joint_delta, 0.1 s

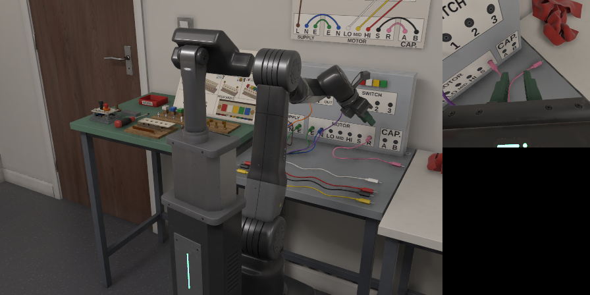R joints -10 19 85 -38 43 58, 646 -42 163, 63 -31 -71, -46 -89 -2, 24. Torso joints 217. Base. Camera -795 -580 671, 71 59 -38, 63 -78 -2

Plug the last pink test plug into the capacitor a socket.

R518502562422498636500 B500500500
